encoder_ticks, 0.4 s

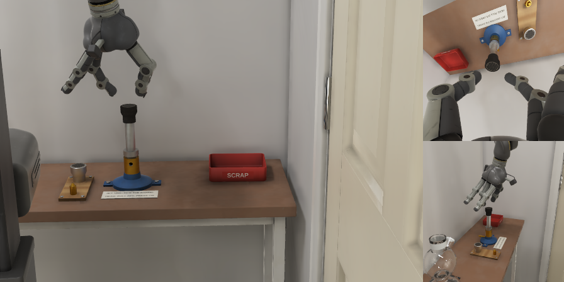R joints -3 11 -35 124 5 33 -114, 500 -250 225, 28 -17 -95, 43 90 -3, 46, tips 0 -36 176, 30 123 159, 0 33 178, -30 122 159. Torso joints 746. Camera -972 -257 570, 95 -11 -31, -12 -99 -1
2010,2177,1647,3455,2102,2424,753,46,0,-36,176,30,123,159,0,33,178,-30,122,159,746

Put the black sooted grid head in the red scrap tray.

2018,2186,1647,3454,2127,2423,775,47,0,-36,176,30,126,156,0,34,178,-30,126,156,746
